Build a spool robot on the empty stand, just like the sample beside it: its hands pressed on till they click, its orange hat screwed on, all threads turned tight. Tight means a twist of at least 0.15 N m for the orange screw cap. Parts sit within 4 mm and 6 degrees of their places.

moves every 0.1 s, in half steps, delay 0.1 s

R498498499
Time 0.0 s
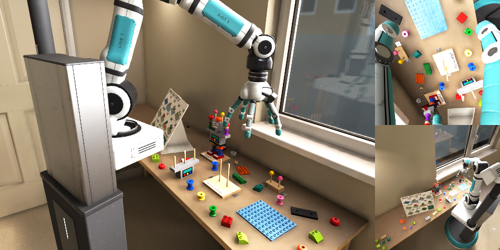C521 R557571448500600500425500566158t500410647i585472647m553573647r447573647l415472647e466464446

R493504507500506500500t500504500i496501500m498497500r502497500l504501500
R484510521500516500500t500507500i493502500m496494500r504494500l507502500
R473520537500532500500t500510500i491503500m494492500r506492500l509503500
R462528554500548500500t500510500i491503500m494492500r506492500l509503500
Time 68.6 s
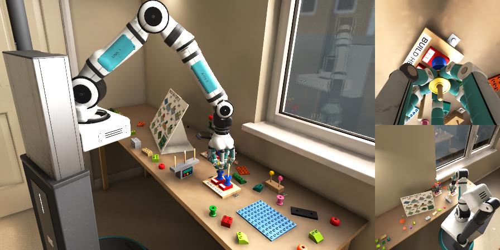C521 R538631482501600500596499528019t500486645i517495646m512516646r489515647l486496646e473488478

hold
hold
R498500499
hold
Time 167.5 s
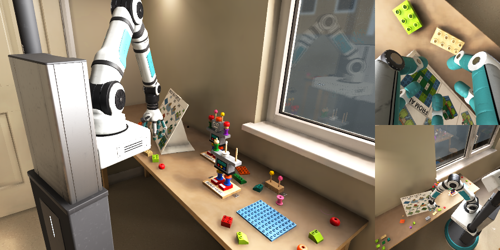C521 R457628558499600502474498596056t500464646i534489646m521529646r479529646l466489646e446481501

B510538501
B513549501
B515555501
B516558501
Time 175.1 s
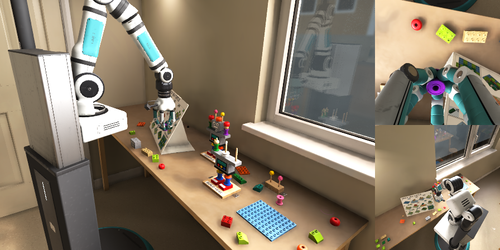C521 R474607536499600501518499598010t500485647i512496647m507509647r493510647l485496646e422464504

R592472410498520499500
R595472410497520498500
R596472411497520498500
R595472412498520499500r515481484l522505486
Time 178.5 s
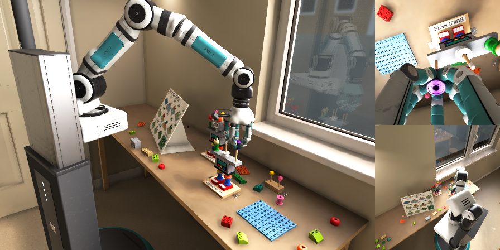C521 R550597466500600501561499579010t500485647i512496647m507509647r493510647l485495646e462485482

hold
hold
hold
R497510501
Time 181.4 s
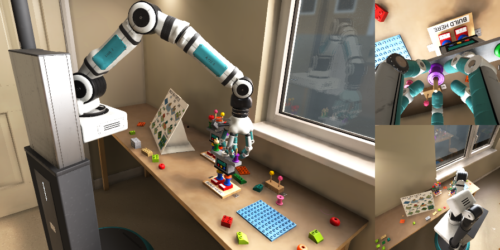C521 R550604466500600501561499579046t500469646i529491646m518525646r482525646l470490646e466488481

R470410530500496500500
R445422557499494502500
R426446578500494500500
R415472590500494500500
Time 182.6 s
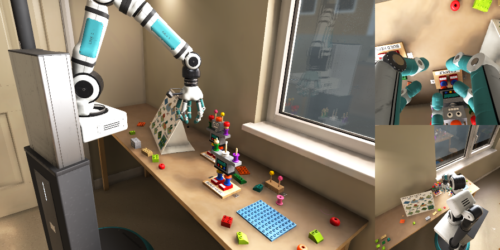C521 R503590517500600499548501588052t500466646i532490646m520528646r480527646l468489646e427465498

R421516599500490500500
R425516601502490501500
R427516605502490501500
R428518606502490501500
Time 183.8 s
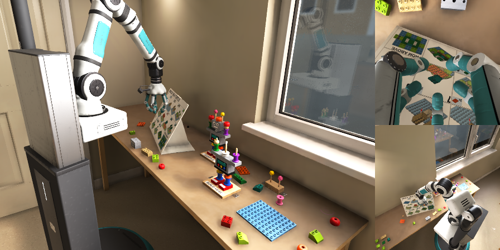C521 R458601588501600498527502596052t500466646i532490646m520528646r480527646l468489646e421468523

R459516622502490501500
R462516621502490501500
R462516621502490501500
R462516621502492501500
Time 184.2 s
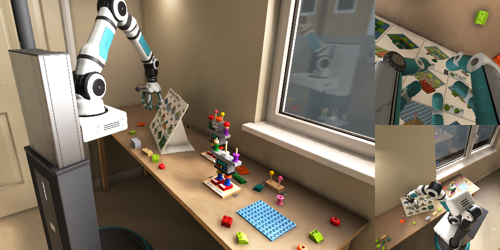C521 R449605615501600497520503598052t500466646i532490646m520528646r480527646l468489646e421477540

R460520620502492501500
R461524618502492501500
R463534615502492501500
R464546611502494501500
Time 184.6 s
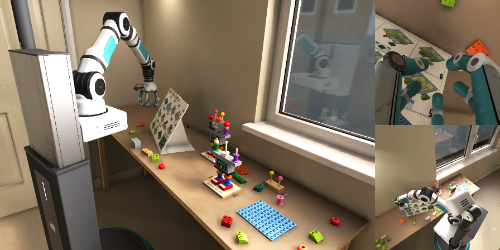C521 R440610642501600497514503599052t500466646i532490646m520528646r480527646l468489646e419491557

R469564595503494499500
R476576575503494499500
R487570544
R496554517503498499500
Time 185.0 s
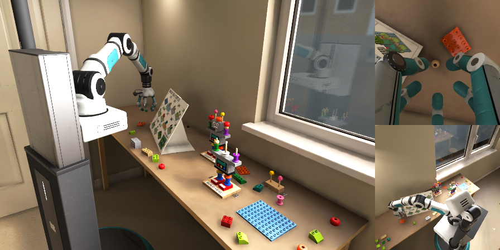C521 R433625661501600496510503599052t500466646i532490646m520528646r480527646l468489646e417513572

R501528503
hold
hold
hold
hold
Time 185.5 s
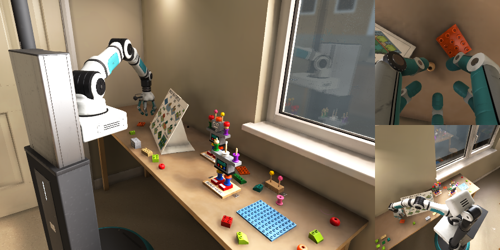C521 R433631663501600498509502600052t500466646i532490646m520528646r480527646l468489646e417520575

R502498497
R503498495
R503498492
hold
hold
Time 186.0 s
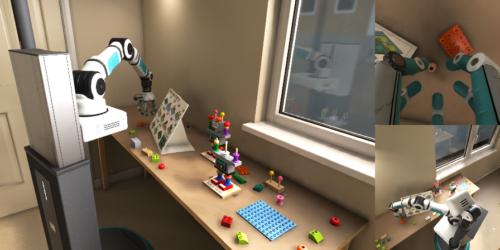C521 R434631662501600498509502600052t500466646i532490646m520528646r480527646l468489646e417519575

hold
R508512503t500503500i498501500m498498500r501498500l503501500
R514530505t500506500i494502500m496495500r503495500l506502500
R520546506t500509500i491503500m495492500r505492500l509503500
R523552506t500501499i498501499m499498499r501498499l502501499
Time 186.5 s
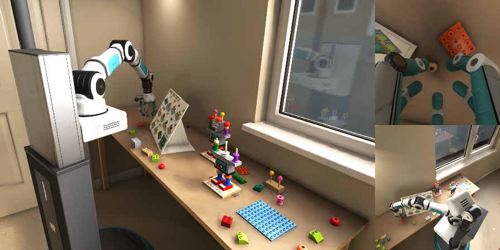C521 R435634663501600497509503600047t500469646i530490646m518526647r481526646l470490646e418523576

R517552500t500507497i491503496m494492496r506492496l510503496
R510544492t500502500i498500500m499498500r501499500l502501500
R504532491i498500501m499498501r501499501l502501501
R502524494t500501502i500500502m500500502r500500502l500500502
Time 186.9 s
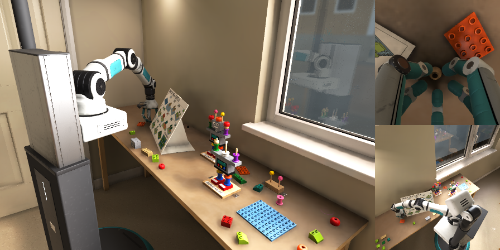C521 R439646663501600497509503600032t500476645i522493644m514519645r486519644l478493644e420532578

R501512496t500503499i496502498m497496498r503496498l505501498
Rt500510495i486505493m491488493r509488493l514504493
R499498497t500500501i500500501m500500501r501500501l500500501
Rt500502499i497501499m498497499r502498499l503501499
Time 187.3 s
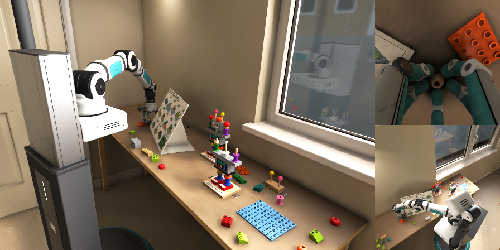C521 R439649663501600497509502600024t500479645i519494644m511515644r488516644l482494644e421534578

Rt500506498i492503496m495493496r505493496l509503496
Rt500498501i504499502m503504502r497503502l496499502
Rm503505503
Rt500498501i501500501m500500501r499501501l500501500
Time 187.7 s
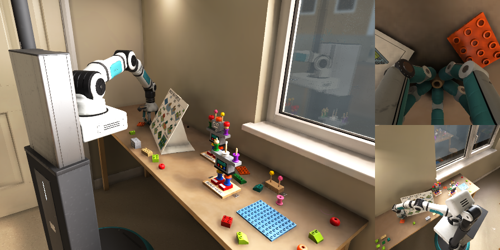C521 R439650663501600498509502600018t500482644i516495644m510513644r490513643l484494644e421534578

Rt500505498i492502496m495493496r505494496l508503496
Rt500509496i487504493m492489493r508489493l514504493
Rl511503495
Ri491503496m495493496r504494497
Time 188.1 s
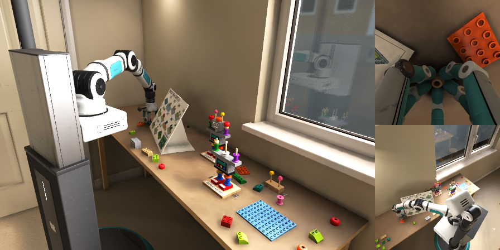C521 R439649663501600498509502600018t500482645i516495644m510513644r490513643l484495644e421534578

hold
hold
hold
Rl510503494
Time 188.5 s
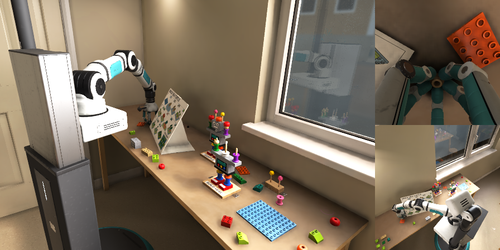C521 R439649663501600498509502600016t500483644i515495644m509512644r491512643l484495644e421534578

hold
hold
Ri491502495
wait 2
R499478502
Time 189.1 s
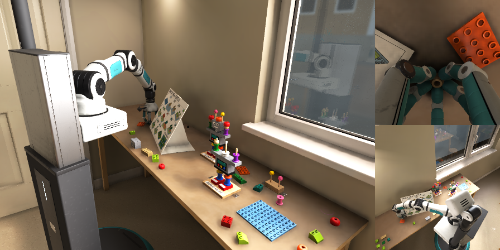C521 R439649663501600498509502600016t500483644i515495644m509512644r491512643l485495644e421534578

R497456508
R495442514
R494434515
R498414503499502502500
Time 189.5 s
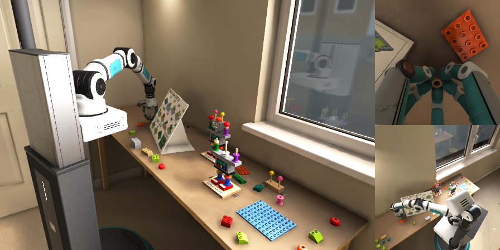C521 R438640665501600498509502600016t500483644i515495644m509512644r491512643l485495644e420531578

R505396482499504502500
R516396451500506500500
R523408426500506500500
R529428404500506500500
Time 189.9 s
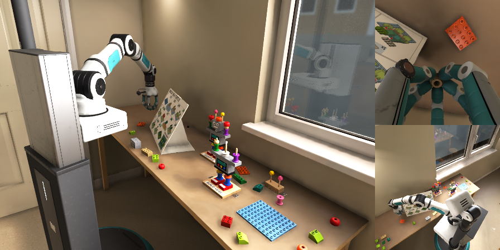C521 R440620659501600498512502599016t500483644i515495644m509512644r491512643l485495644e420515572

R536446386500506500500
R538462376499508502500
R540472373497508501500
R538480372498508499500
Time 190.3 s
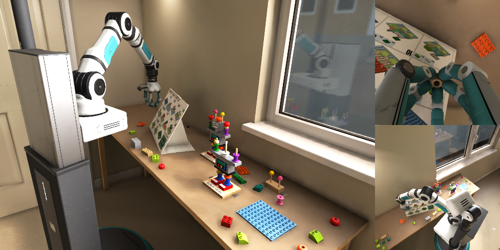C521 R448609635500600498518502598016t500483644i515495644m509512644r491512643l485495644e422491557

R538482372498510499500
R540484373497510501500
R543484372499510502500m496493496
R545484373500510500500
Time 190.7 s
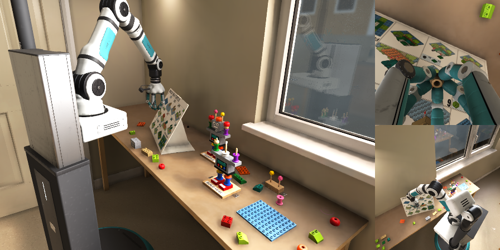C521 R456605607500600498525502597016t500483644i515495644m509512644r491512643l485495644e424478540

R546484374498510499500
R550486377498510499500
R554484377498510499500
R557484379497510501500
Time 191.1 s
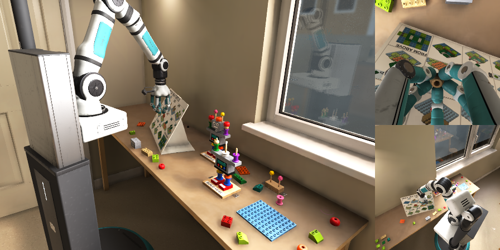C521 R467602580500600498532501595016t500483644i515495644m509512644r491512643l485495644e424469523

R559484381497510501500
R563484381498510499500
R567484383498510499500
R570484386498512499500
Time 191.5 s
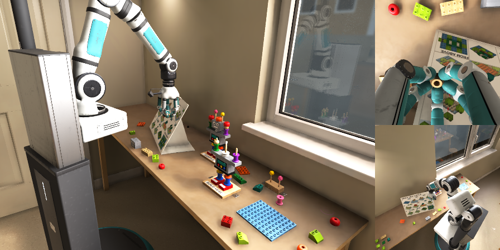C521 R480599554500600498539502592016t500483644i515495644m509512644r491512643l485495644e423465510

R573484388498512499500
R578484388498510499500
R581484391498510499500
R583486395497510501500
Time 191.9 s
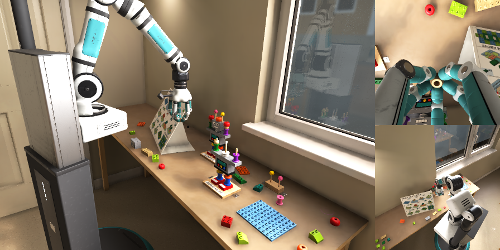C521 R494596532499600499546502589016t500483644i515495644m509512644r491512643l485495644e425465503

R587486397497510501500
R589484396498508499500i490503494
R591484397498508499500
R592484400498508499500
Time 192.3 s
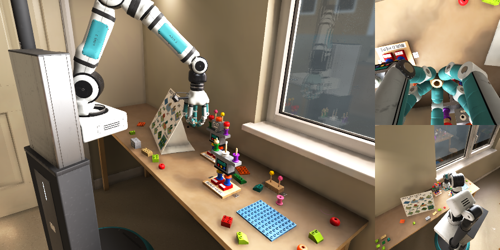C521 R514593507499600498553502585016t500483644i515495644m509512644r491512643l485495644e434467498

R592484400498508499500
R592484400498508499500
R589486401498508499500
R588490402498506499500
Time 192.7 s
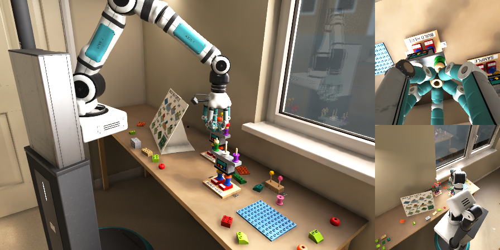C521 R534589485498600498558502581016t500483644i515495644m509512644r491512643l485495644e446473491

R583494406498506499500
R563506429
R537520455499502497500
R516518480499502497500
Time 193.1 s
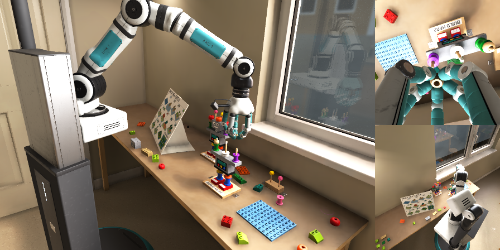C521 R550590467498600498561503579016t500483644i515495644m509512644r491512643l485495644e459482484

R503506495
Rt500504498
R496498502498500499500l511502494
R497498501r504495497
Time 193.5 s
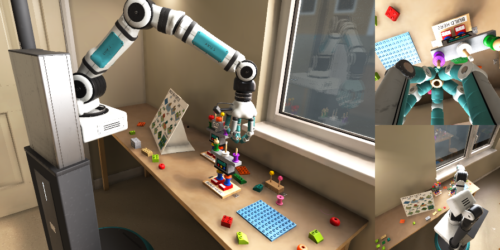C521 R551592466499600498562502579016t500483644i515495644m509512644r491512643l485495644e462484483

hold
R497500501
R494506501497500501500l510503494
R492514502
R492518502
